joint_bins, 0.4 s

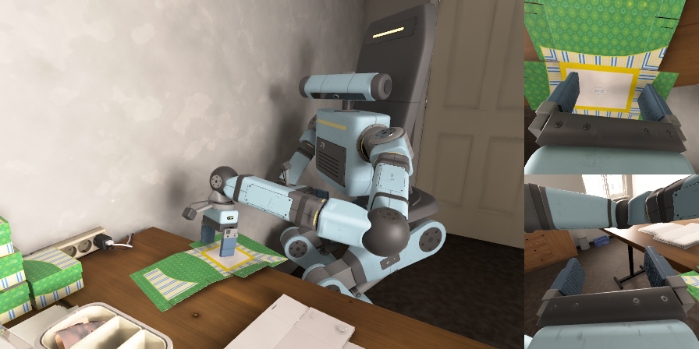R joints 39 -13 -66 92 98 -34 125, 331 344 110, -34 93 13, 94 34 0, 94. L joints 63 56 -60 102 -115 97 64, 616 404 30, 17 14 -98, 43 -90 -5, 94. Torso joints 74. Camera 646 1166 438, -19 -94 -27, -98 20 -1

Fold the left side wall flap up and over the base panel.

128 128 128 128 127 128 128 255 158 96 95 106 154 158 170 255 129
